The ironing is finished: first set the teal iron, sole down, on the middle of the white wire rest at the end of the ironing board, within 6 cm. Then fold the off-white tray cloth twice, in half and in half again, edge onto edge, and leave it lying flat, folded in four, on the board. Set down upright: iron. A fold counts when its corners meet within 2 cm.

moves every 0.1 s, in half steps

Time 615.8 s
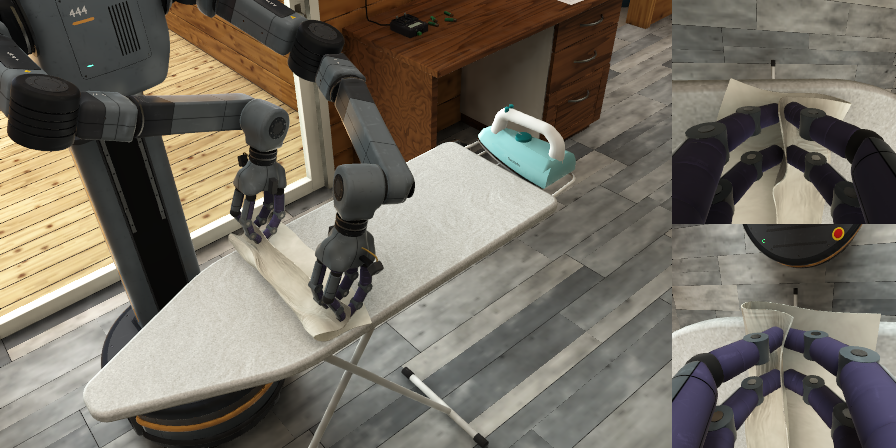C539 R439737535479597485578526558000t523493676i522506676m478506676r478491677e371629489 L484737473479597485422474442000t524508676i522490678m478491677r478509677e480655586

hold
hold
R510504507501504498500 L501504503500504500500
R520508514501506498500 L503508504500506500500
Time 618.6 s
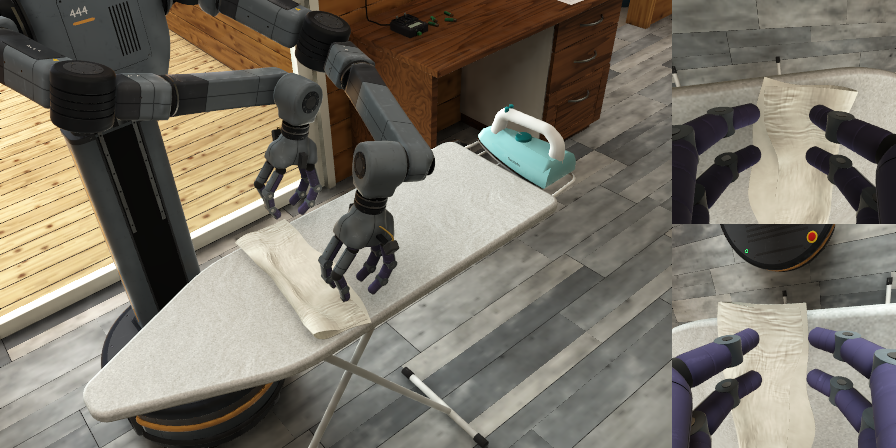C539 R456729547478597487583526549044t522469676i522532676m478532676r478468676e383630502 L493729479478597487417474451044t522532676i522468676m478468676r478532675e484652590

R500500500
hold
R499498497 L499500502t500504499i500496500m500496500r500504500
R486490487 L493496510501494498500t500513499i500487500m500487500r500513500
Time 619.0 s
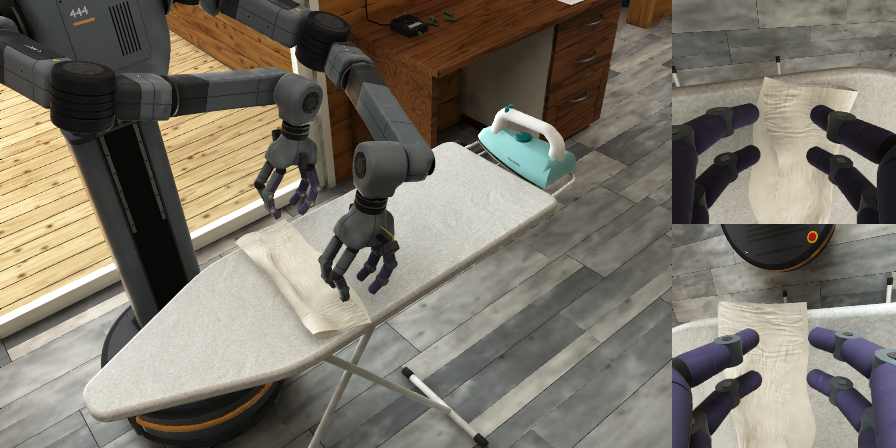C539 R456729546477596487583526549044t522469676i522532676m478532676r478468676e383630502 L493729480478597487417474451049t522535676i522466676m478466676r478534676e484652590

R471478473 L483494521503486499500t500512500
R454464458 L472490535504478500500
R442454445 L464488547505470498500
R437450438e433460441 L461486552505466498500
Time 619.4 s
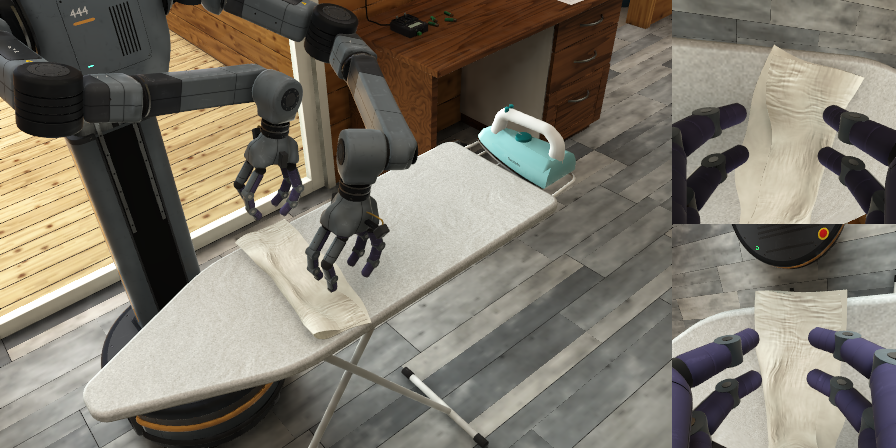C539 R447722537478597486583526549044t522469676i522532676m478532676r478468676e374624492 L488728487481597486426477437069t522545676i522456676m478456676r478544675e488652601

R433450436 L459484553507466499500
R432452434 L460486556507466499500
R431458431e416466453 L460488556507466499500
R429462430e415466461 L460488554509466500500e510500549
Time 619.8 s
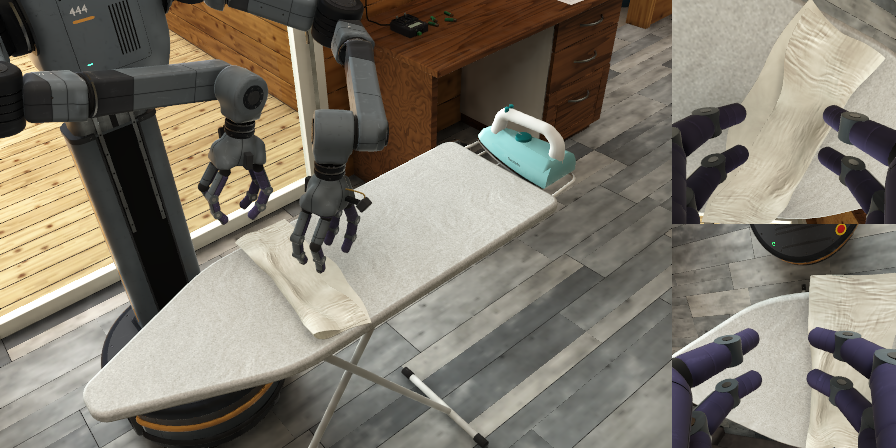C539 R430711521479597487584525549044t522469676i522532676m478532676r478468676e356616480 L478724500487598486447481417070t522545676i522456676m478456676r478544675e492650614

R428468429e412468466 L459490553508464502500
R426472428 L458494555507464499500
R427474427 L460492554507466499500
R424482428 L458498555509466500500
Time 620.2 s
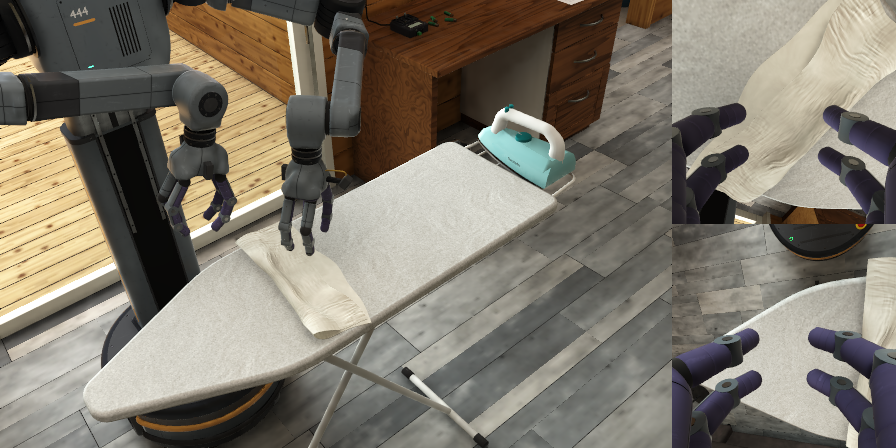C539 R414705505478597487583525549044t522469676i522532676m478532676r478468676e335611473 L469723513491599488472486405070t522545676i522456676m478456676r478544675e493650624

R424486428e406488488 L459500553507464499500
R427486427e403486493 L460500554507464499500
R426486428e407494499 L460502554507466499500
R430486433e411498504 L460506554507466499500
